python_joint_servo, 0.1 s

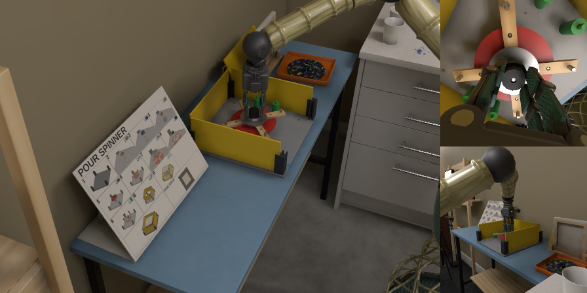R joints 125 25 55 90 -57 -74 -60, 801 -79 94, 0 0 -100, -94 -34 0, 33. Torso joints 460. Base. Camera 331 1327 1173, 30 -71 -64, -92 -38 -1
arm.servo_j([2.184, 0.444, 0.955, 1.571, -0.998, -1.294, -1.049])
arm.gripper.move(0.033)
torso.move(0.460)
base.move(0.000, 0.000, 0.000)

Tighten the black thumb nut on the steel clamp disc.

arm.servo_j([2.227, 0.412, 0.880, 1.572, -0.943, -1.246, -0.622])
arm.gripper.move(0.024)
torso.move(0.461)
